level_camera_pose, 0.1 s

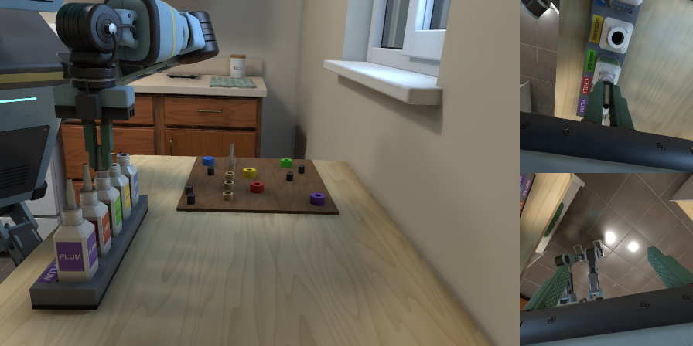R -540 112 454, 0 100 0, -60 0 -80, 110. L -257 207 647, -1 100 0, 100 1 5, 10. Base. Camera 1153, 1 32 95, 100 -4 0
R365528363500600500440500420110 L436552412499600500600501505010 B500500500

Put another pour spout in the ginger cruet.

L436554412499600500600501505000
